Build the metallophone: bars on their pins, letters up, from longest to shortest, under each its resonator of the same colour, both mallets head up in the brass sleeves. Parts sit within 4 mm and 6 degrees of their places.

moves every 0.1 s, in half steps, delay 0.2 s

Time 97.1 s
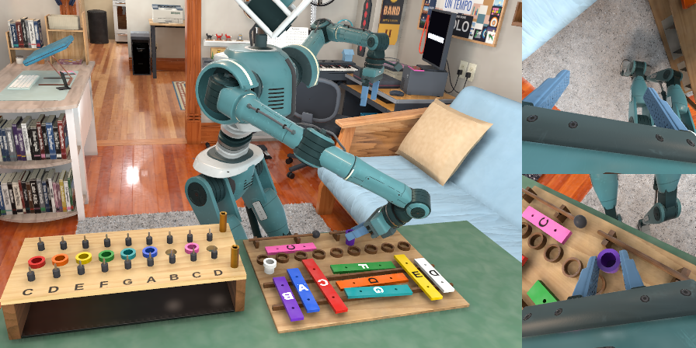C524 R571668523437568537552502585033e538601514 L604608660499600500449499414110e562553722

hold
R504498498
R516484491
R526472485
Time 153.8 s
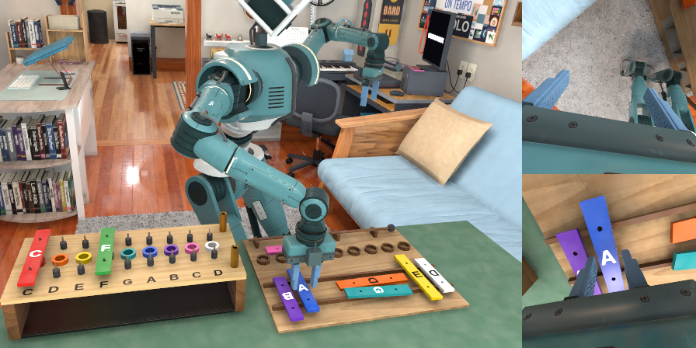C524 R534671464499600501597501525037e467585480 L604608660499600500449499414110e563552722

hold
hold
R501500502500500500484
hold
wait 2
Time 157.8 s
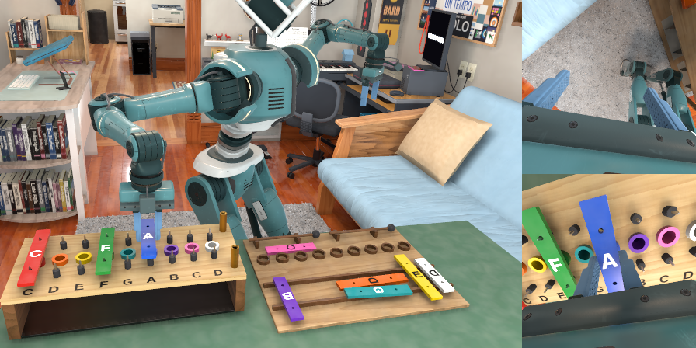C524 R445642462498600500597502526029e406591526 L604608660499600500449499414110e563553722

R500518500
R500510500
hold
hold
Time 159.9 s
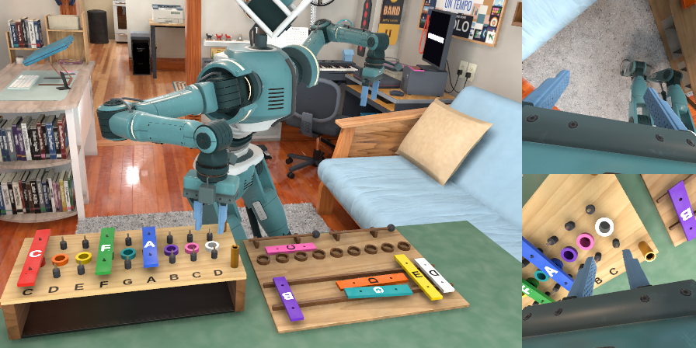C524 R484634463497600500598503478040e421586502 L604608660499600500449499414110e563553722

R598508502500536500500
R599516503502536499500
R598526502499534498500
R596532501499534498500
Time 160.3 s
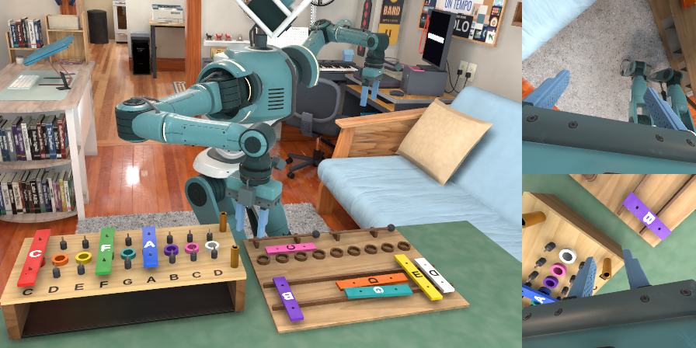C524 R507636464497600501588503453040e437582490 L604608660499600500449499414110e563554722

R596534501499534498500
R597534502499534498500e589484473
R597534502499534498500
R596530501499534498500
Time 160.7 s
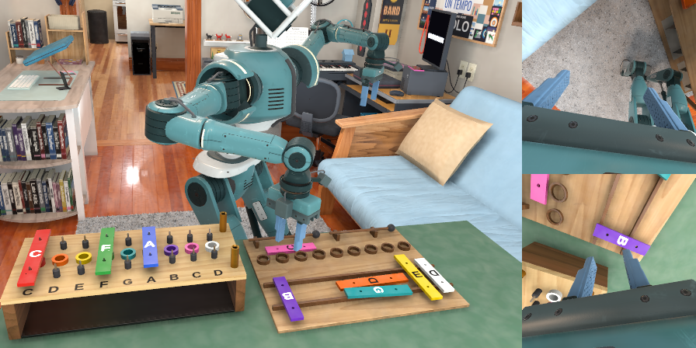C524 R528644464498600501573502431040e456578482 L604608660499600500449499414110e563554722

R594534501499534498500
R596532501497534499500
R596532501499534498500
R596532501499534498500
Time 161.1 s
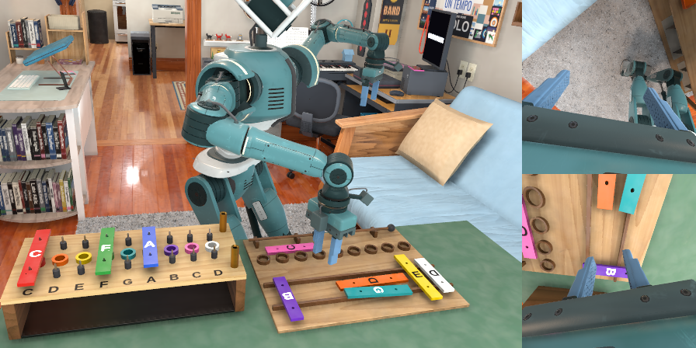C524 R549651465498600501552501415040e478579479 L604608660499600500449499414110e563554722

R594534501500534500500
R588532502499532498500
R576528500497528499500
R556526498497520499500
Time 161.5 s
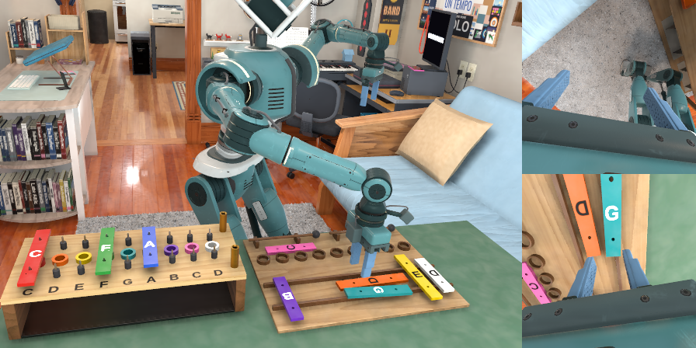C524 R570659466499600501528502404040e500583483 L604608660499600500449499414110e563554722

R534524499499514498500
R514514498499508498500
R504504498
R500500500500500500500
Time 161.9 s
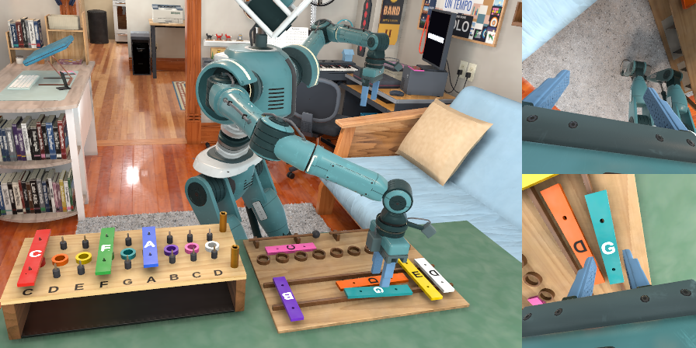C524 R579664466500600501517501401040e510587487 L604608660499600500449499414110e563554722

hold
hold
R498512501
R498524501
R500532500498500501500
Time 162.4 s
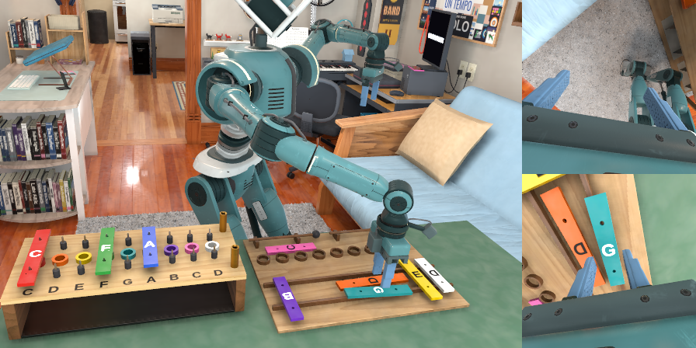C524 R579664466500600501517501401040e510588487 L604608660499600500449499414110e563554722

R502534499
R500530500
R500522500
R500510500
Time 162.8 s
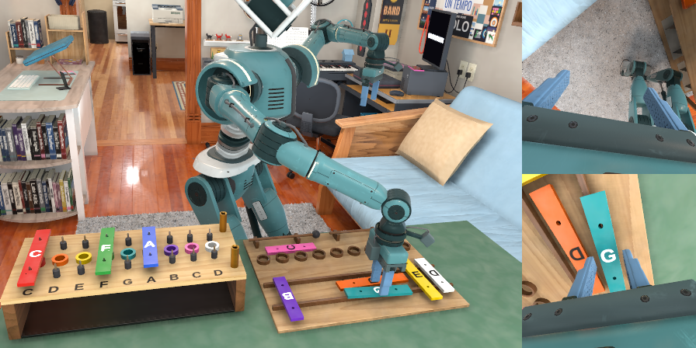C524 R579671466499600500517500401040e512591489 L604608660499600500449499414110e563554722

hold
hold
R500500500500500500481
hold
hold
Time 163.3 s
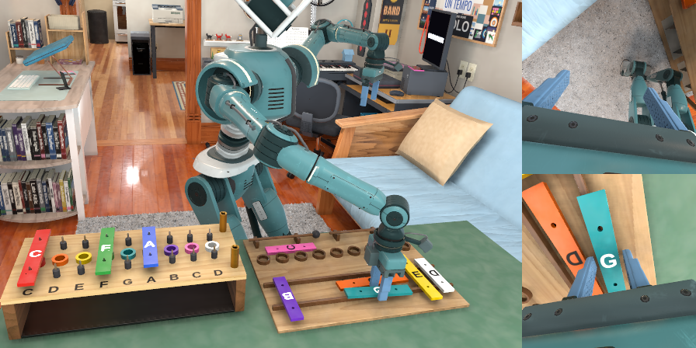C524 R579673466499600500517500401040e512592489 L604608660499600500449499414110e563554722

hold
hold
hold
R497472499500496500500
R489446500500492500500
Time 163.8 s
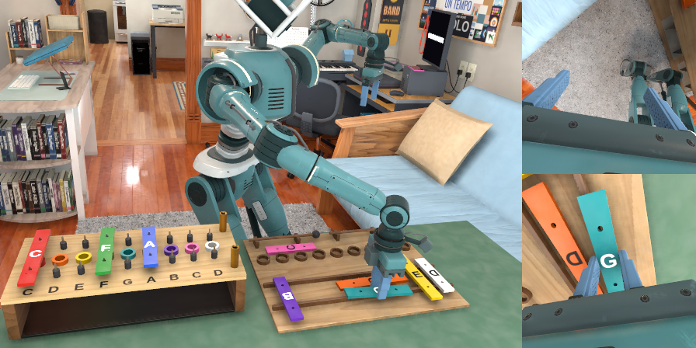C524 R579673466499600500517500401029e512592489 L604608660499600500449499414110e563554722

R458438498500482500500
R425444497500472500500e415456462
R409450495502470499500e399458467
R405452497503468501500
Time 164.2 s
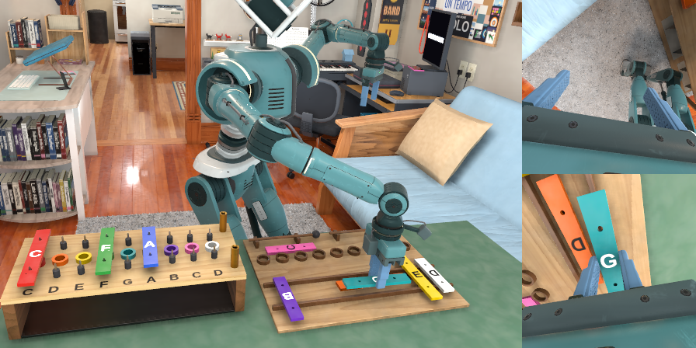C524 R572662466499600499527500404029e500584483 L604608660499600500449499414110e563554722

R405452497501468502500
R405452497500468500500
R405452497502468499500
R405454497501468502500
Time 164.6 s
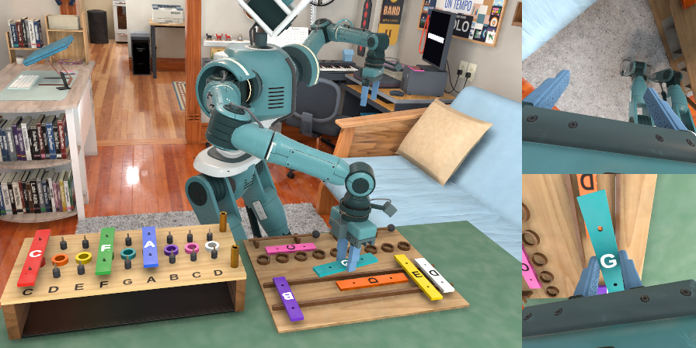C524 R552651465500600500549500413029e477578479 L604608660499600500449499414110e563553723

R405454497501468502500
R405454497501468502500
R404456495501468502500
R402462494501468502500
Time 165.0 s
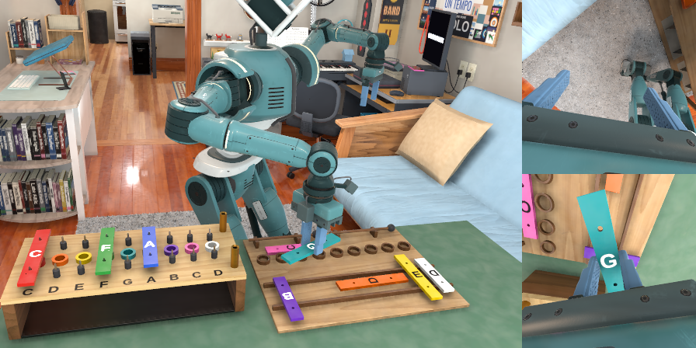C524 R531641464500600500569500428029e455578482 L604608660499600500449499414110e563553723

R398476495500468500500
R395488494500468500500e416526547
R395496494500468500500e422532551
R394500495501468502500e429528552
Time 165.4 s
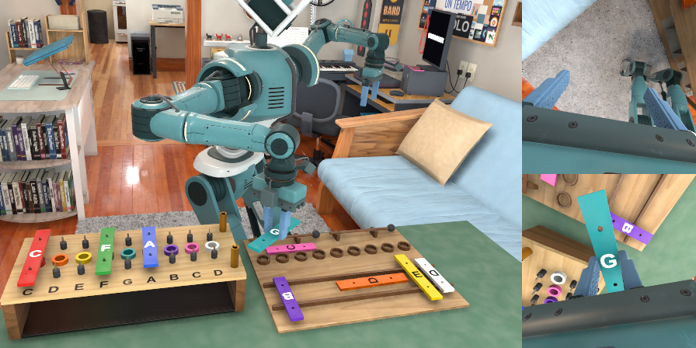C524 R509634463500600500585500447029e436581490 L604608660499600500449499414110e563553723

R396500496501468502500e435526556 Le497494499
R396502496501468502500e442526557
R395504494500468500500
R394508495500468500500
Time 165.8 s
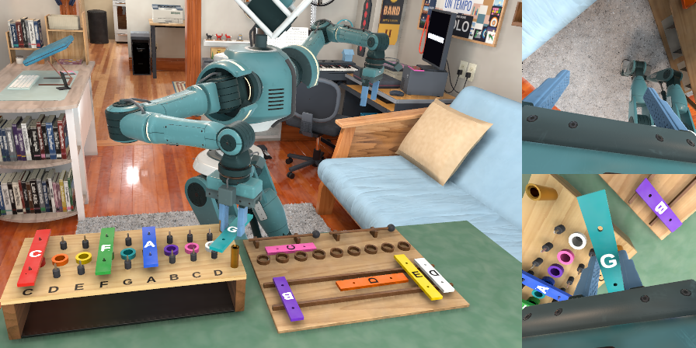C524 R485634461500600500595500469029e420588503 L604608660499600500449499414110e562553722

R396508496500468500500e458514559
R396508496500468500500e465514556
R395508494500468500500e469510555
R398508495498468501500e474504550
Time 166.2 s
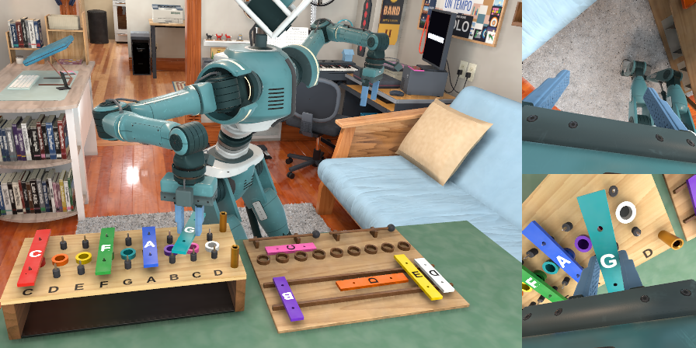C524 R462635460500600500600500493029e410591517 L604608660499600500449499414110e562553722

R405508497499470503500e480504541
R416510497501474502500
R440516497500480500500
R467522499500486500500
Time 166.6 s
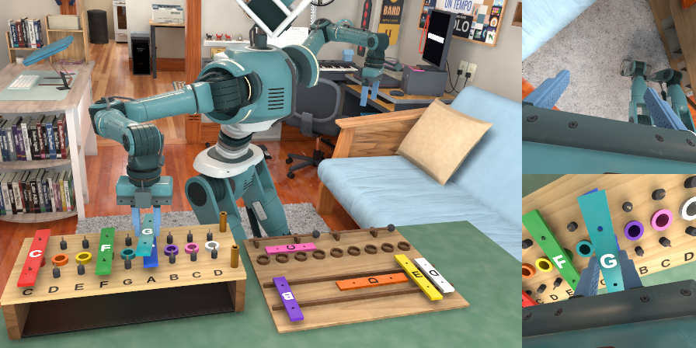C524 R440637459500600500599500517029e406592526 L604608660499600500449499414110e562553722

R487516499500492500500
hold
hold
hold
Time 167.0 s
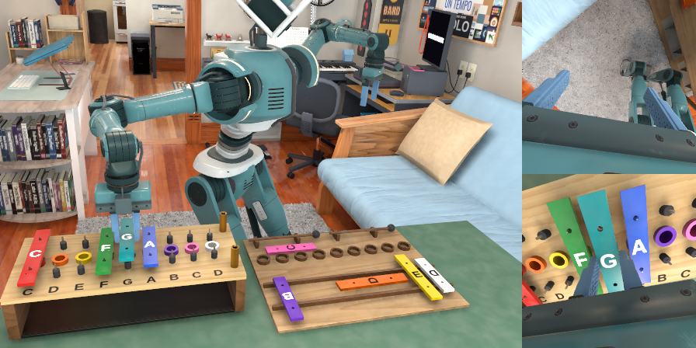C524 R433641459500600500597500526029e405592528 L604608660499600500449499414110e562553722

R500502500498500501500
R502506499
R503514501
R502518499
R500520500
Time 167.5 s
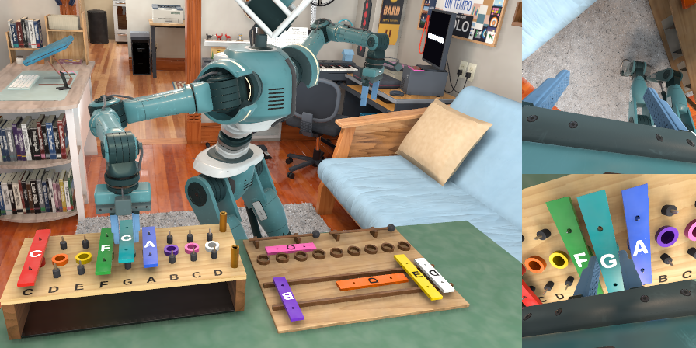C524 R433642459499600500597501526029e405592529 L604608660499600500449499414110e562553722

R500520500
hold
R500502500
hold
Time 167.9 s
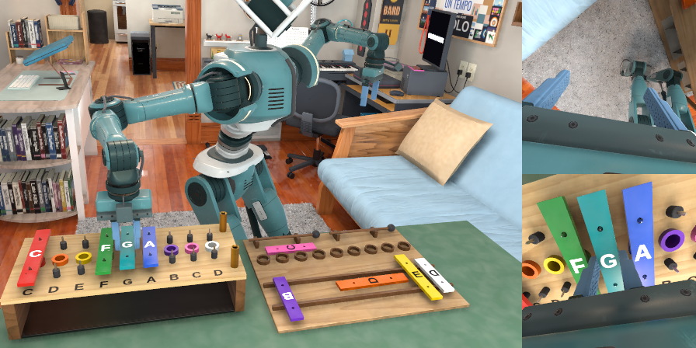C524 R433646459499600500597501526029e405593529 L604608660499600500449499414110e562553722

hold
R500500500500500500510
R500500500500500500507e501508502
hold
hold
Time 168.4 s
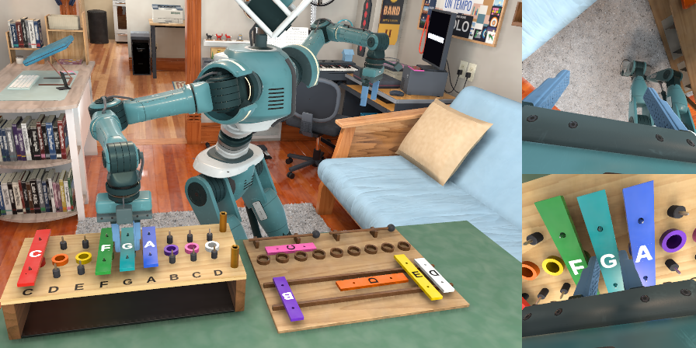C524 R433646459500600499597501526036e405594529 L604608660499600500449499414110e562553722

hold
hold
R507474501500496500500
R519452503500490500500
R553460508500482500500e506492482
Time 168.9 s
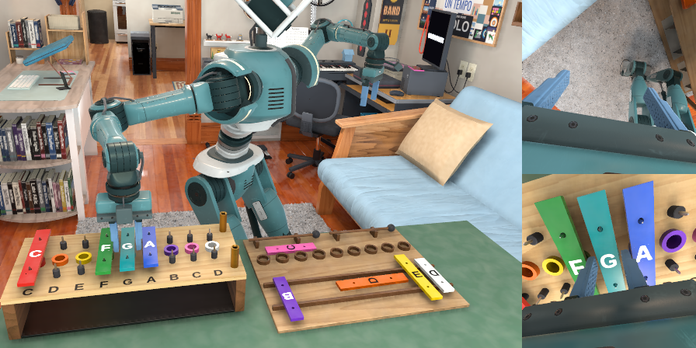C524 R434644459500600499596500527036e405593529 L604608660499600500449499414110e562553722

R585476512500474500497e512498471
R601486512500470500500e518494460
R603488513502470499500e522492454
R602490515502470499500e526492450
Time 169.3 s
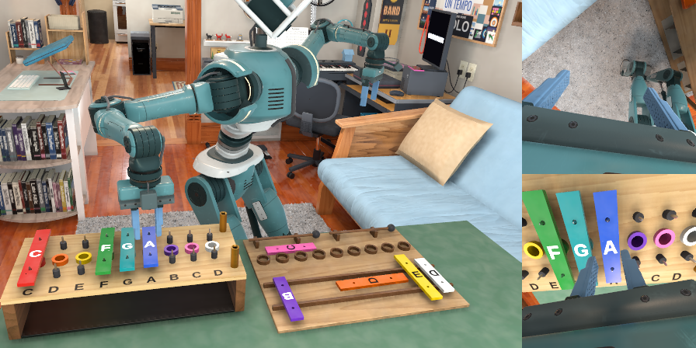C524 R450638461499600499590501544033e407591523 L604608660499600500449499414110e562553722

R601490513500470500500e533492445
R601490513499470498500e539488442
R602490515501470497500e544484440
R601492513502470499500e551480437
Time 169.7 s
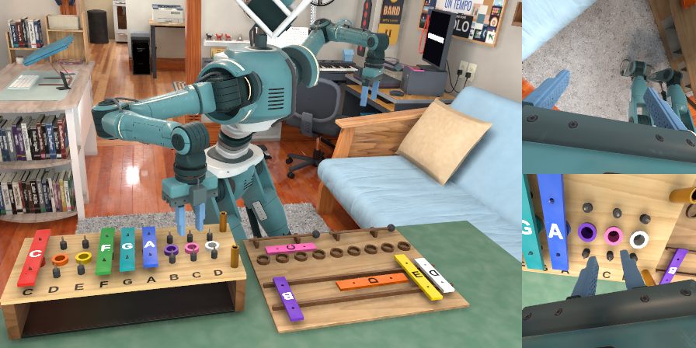C524 R473635464500600499577501563033e414589511 L604608660499600500449499414110e562553722

R601494513500470500500e555482440
R603498513500470500500
R601504513500470500500
R599518512501470497500
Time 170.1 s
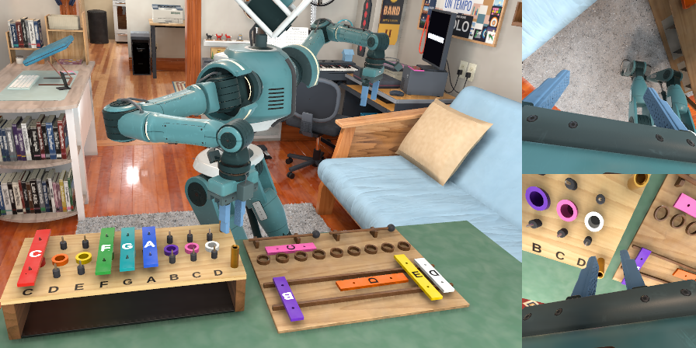C524 R496634467499600500560500580033e427585497 L604608660499600500449499414110e562553722

R596530511501470497500
R596536511500470500500
R596538511500470500500
R594538512499470498500
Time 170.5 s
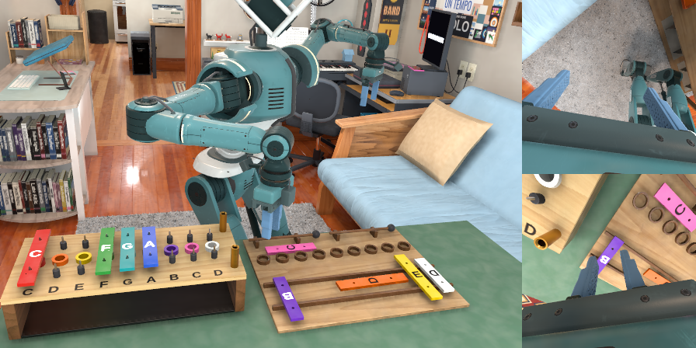C524 R518640471499600501540500592033e445580486 L604608660499600500449499414110e562553722

R594538512499470498500
R594538512499470498500e601494481
R596536511499470498500
R595534510499470498500
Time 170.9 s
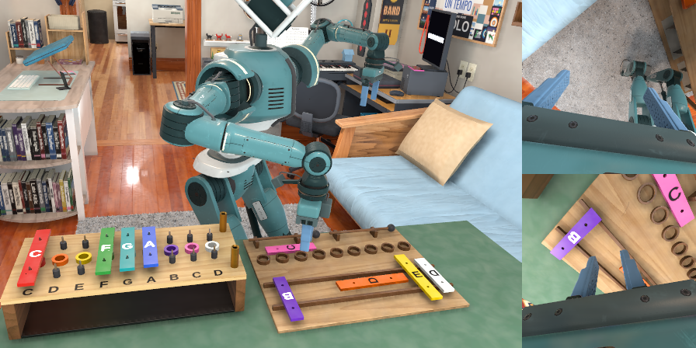C524 R539649474499600501518499598033e466578480 L604608660499600500449499414110e562553722

R594538512500470500500
R594538512500470500500
R593536510499470498500
R588534508499472498500
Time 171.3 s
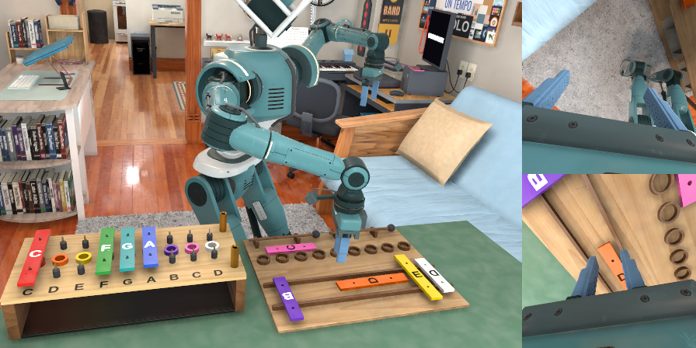C524 R560658477498600501494499600033e489581480 L604608660499600500449499414110e562553722

R577532508500474500500
R555530507499480498500
R534526503499486498500
R514514498
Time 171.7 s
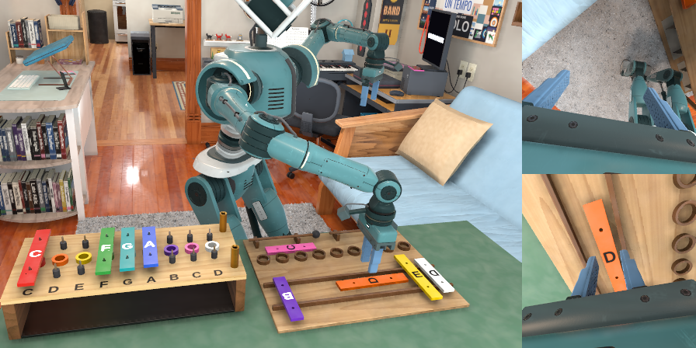C524 R577665479499600501475499597033e506586485 L604608660499600500449499414110e562553722

R504504498
hold
hold
hold
hold
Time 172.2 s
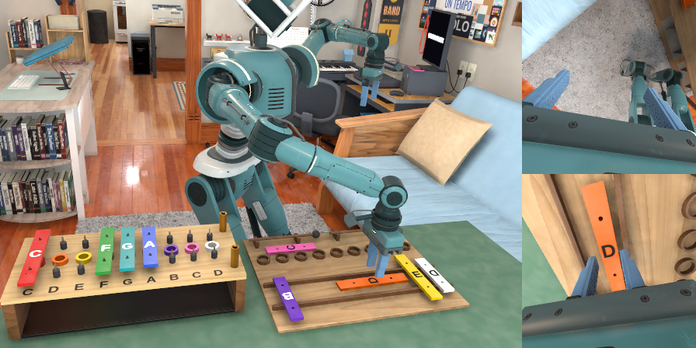C524 R579667479499600501472499596033e508587486 L604608660499600500449499414110e562553722

R500500500500500500467
hold
hold
hold
hold
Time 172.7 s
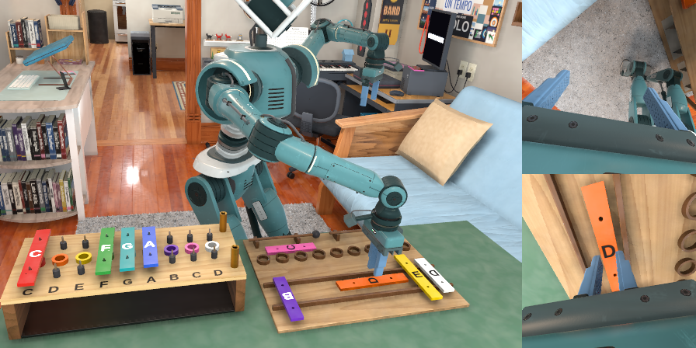C524 R579667479499600501472499596012e508587486 L604608660499600500449499414110e562553722

hold
R500506500502500499500
R499516498506500498500
R502524499
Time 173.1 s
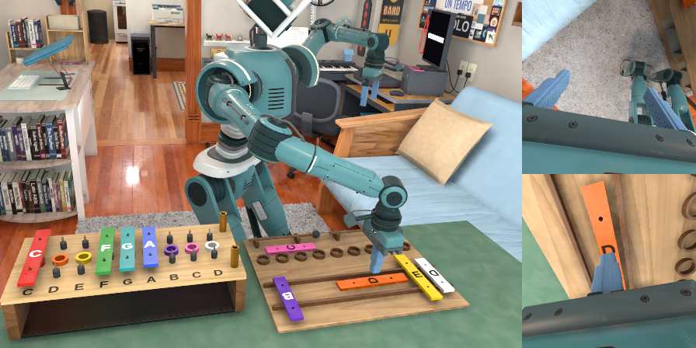C524 R579668479499600502472498596000e508588486 L604608660499600500449499414110e562553722

R502528499
R501524502
R499518503
R499510498
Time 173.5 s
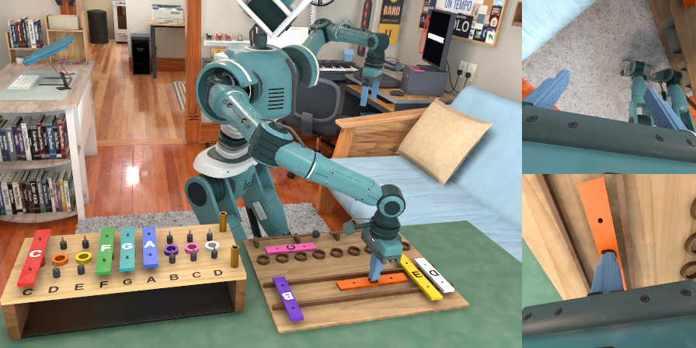C524 R579673479500600504472497596000e509591487 L604608660499600500449499414110e562553722

R502504495
R501502493
R501502493
R499498494
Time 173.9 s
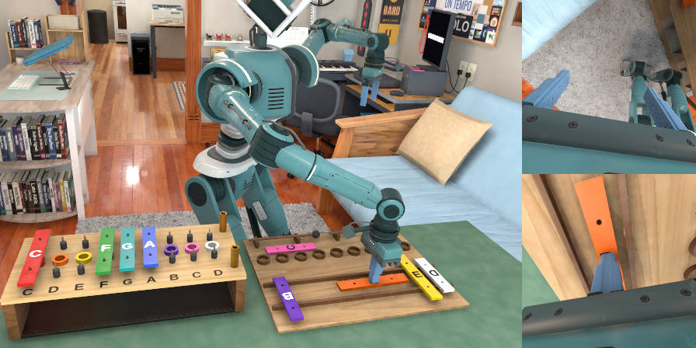C524 R579674479500600503472497596000e510592488 L604608660499600500449499414110e562553722

R501492497
R502484499500502500538
R500480500
R500484500
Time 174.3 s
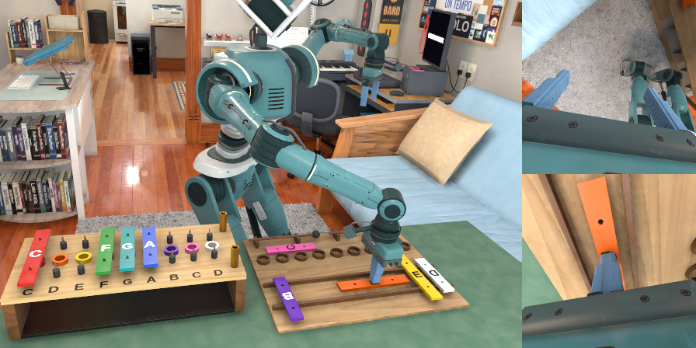C524 R580672478500600503473497596000e510591487 L604608660499600500449499414110e562553722

hold
hold
hold
hold
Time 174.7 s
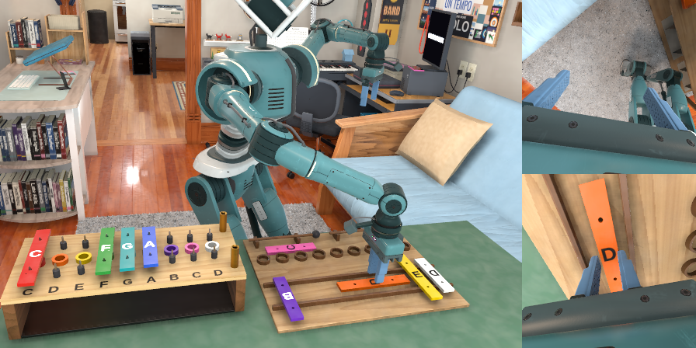C524 R580670478500600503473497596035e509590487 L604608660499600500449499414110e562553722

hold
hold
R500508500498500501500
R500516500496502502500
R500520500
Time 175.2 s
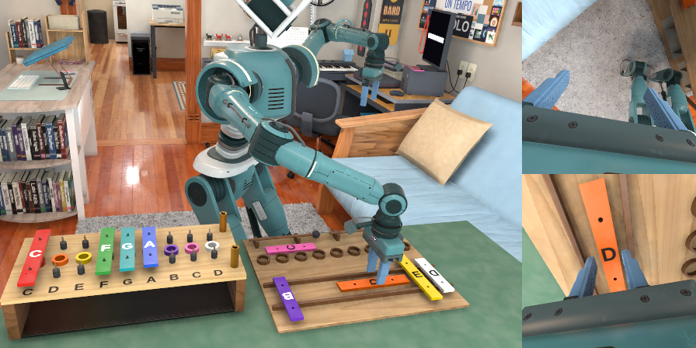C524 R580671478500600503473497596038e510590487 L604608660499600500449499414110e562553722

R500518500
R500516500
R500512500
hold
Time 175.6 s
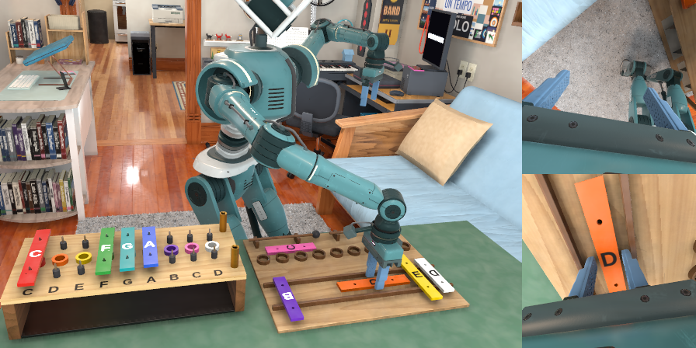C524 R580675478499600502474498597038e511592488 L604608660499600500449499414110e562553722

hold
R500500500498500501484
hold
hold
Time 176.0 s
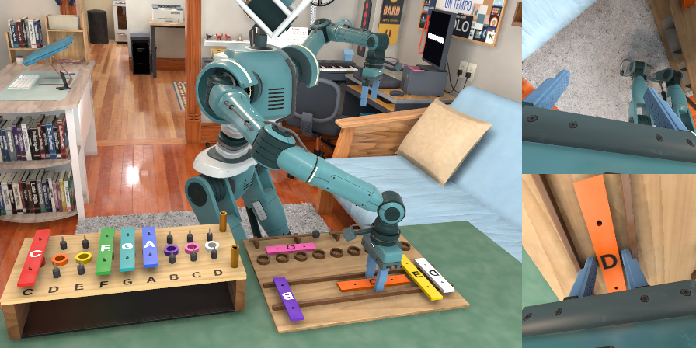C524 R579676478499600501474498597037e511592488 L604608660499600500449499414110e562553722

hold
hold
R500500500500500500492
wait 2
R498472501500502500500e493476494
R488446498500506500500
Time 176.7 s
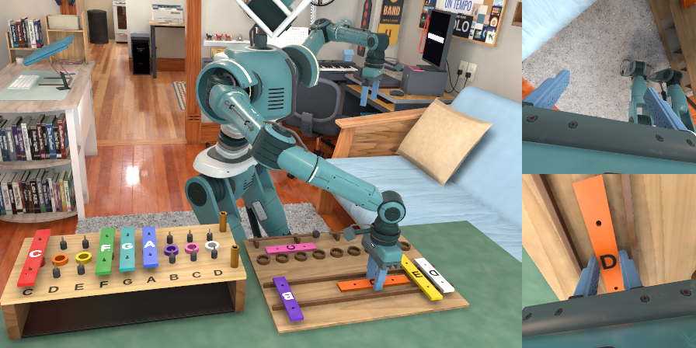C524 R579676478499600501474499597029e511592488 L604608660499600500449499414110e562553722

R456440493500514500500
R422450490500522500500
R407454485500524500500
R405456486501524502500
